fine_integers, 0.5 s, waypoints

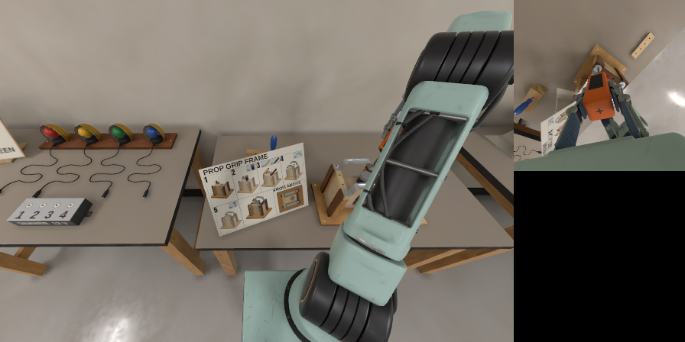R 494 -338 1097, -9 8 -99, -63 -78 0, 41. Base. Head 0 50. Camera -3 135 1501, 64 0 -77, 0 -100 0
49409,-33827,109670,-29163,10265,1750,4123,0,0,0,-9,8743

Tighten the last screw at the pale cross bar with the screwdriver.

49409,-33827,110470,-29239,10087,1718,3165,32,-31,0,-9,8741
